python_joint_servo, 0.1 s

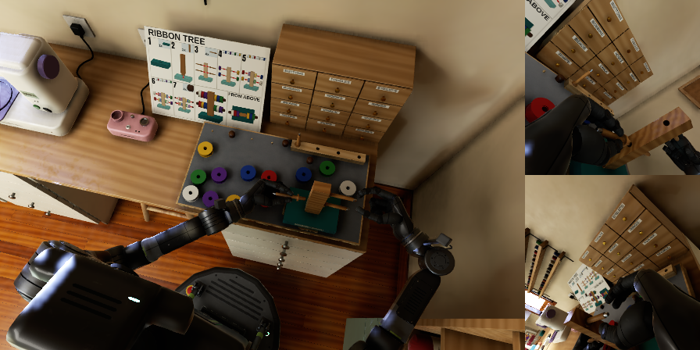R joints 22 33 2 77 115 -76 14, 487 -248 214, -23 97 -1, 97 22 -7, 28, tips 15 25 125, 24 69 126, 7 69 126, -10 40 66, -21 39 59. L joints 4 13 -37 103 -2 -8 106, 440 -62 134, 28 -96 2, -96 -28 3, 0, tips 15 -38 124, 24 -54 126, 7 -52 125, -10 -43 56, -22 -42 51. Torso joints 319. Base. Camera 121 -146 1059, 34 18 -92, 46 -89 0
right.servo_j([0.389, 0.582, 0.030, 1.340, 2.002, -1.322, 0.252])
right.gripper.move(0.028)
right.move_thumb(0.015, 0.025, 0.125)
right.move_index(0.024, 0.069, 0.126)
right.move_middle(0.007, 0.069, 0.126)
right.move_ring(-0.010, 0.040, 0.066)
right.move_little(-0.021, 0.039, 0.059)
left.servo_j([0.071, 0.221, -0.647, 1.802, -0.043, -0.136, 1.851])
left.gripper.move(0.000)
left.move_thumb(0.015, -0.038, 0.124)
left.move_index(0.024, -0.054, 0.126)
left.move_middle(0.007, -0.052, 0.125)
left.move_ring(-0.010, -0.043, 0.056)
left.move_little(-0.022, -0.042, 0.051)
torso.move(0.319)
base.move(0.000, 0.000, 0.000)

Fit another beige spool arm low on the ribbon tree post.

right.move_thumb(0.015, 0.026, 0.125)
right.move_index(0.024, 0.068, 0.126)
left.servo_j([0.099, 0.240, -0.669, 1.787, -0.023, -0.127, 1.861])
left.move_thumb(0.016, -0.048, 0.121)
left.move_index(0.022, -0.047, 0.123)
left.move_middle(0.006, -0.049, 0.124)
left.move_ring(-0.010, -0.042, 0.056)
